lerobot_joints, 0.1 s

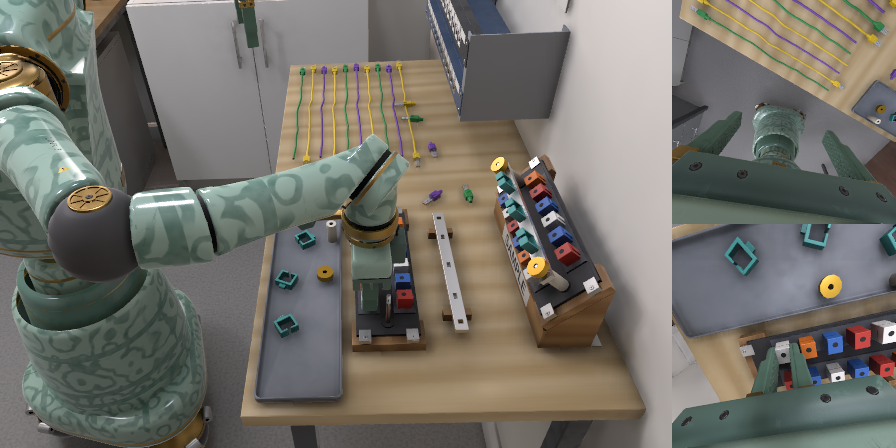R joints 103 73 -93 86 122 -103 61, 517 -495 45, 0 0 -100, 27 96 0, 16. L joints 136 21 -99 101 -94 106 -136, 457 48 228, 0 0 -100, 0 -100 0, 110. Torso joints 205. Camera 360 -968 625, 18 72 -67, 96 -27 -4
{"right_j1.pos": 103.3, "right_j2.pos": 72.7, "right_j3.pos": -93.4, "right_j4.pos": 85.7, "right_j5.pos": 122.2, "right_j6.pos": -103.3, "right_j7.pos": 61.2, "right_grip.pos": 15, "left_j1.pos": 136.2, "left_j2.pos": 20.6, "left_j3.pos": -99.0, "left_j4.pos": 101.4, "left_j5.pos": -94.0, "left_j6.pos": 105.6, "left_j7.pos": -135.8, "left_grip.pos": 100, "t1.pos": 204.6}

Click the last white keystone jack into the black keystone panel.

{"right_j1.pos": 103.2, "right_j2.pos": 72.6, "right_j3.pos": -93.4, "right_j4.pos": 85.7, "right_j5.pos": 122.3, "right_j6.pos": -103.4, "right_j7.pos": 61.3, "right_grip.pos": 29, "left_j1.pos": 136.1, "left_j2.pos": 20.7, "left_j3.pos": -99.1, "left_j4.pos": 101.4, "left_j5.pos": -94.0, "left_j6.pos": 105.5, "left_j7.pos": -135.7, "left_grip.pos": 100, "t1.pos": 204.9}
